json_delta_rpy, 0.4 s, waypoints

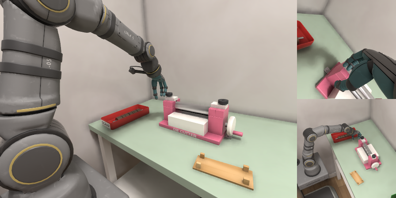R 527 46 148, 0 0 -100, 100 5 0, 38, tips 12 12 104, 17 62 105, 3 62 105. Base. Camera 21 -307 313, 74 62 -28, 62 -78 -8

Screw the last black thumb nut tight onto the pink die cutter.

{"arm": {"position": {"x": 39.6, "y": -11.7, "z": -2.4}, "rotation": {"roll": 0.0, "pitch": 0.3, "yaw": 0.2}, "grip": 0.53, "thumb": {"thumb_x": 0.1, "thumb_y": 0.1, "thumb_z": 0.0}, "index": {"index_x": 0.8, "index_y": 3.5, "index_z": 0.1}, "middle": {"middle_x": 1.2, "middle_y": 6.7, "middle_z": 0.9}}, "base": {"forward": 0.1, "left": 0.2, "turn_left": 0.0}}
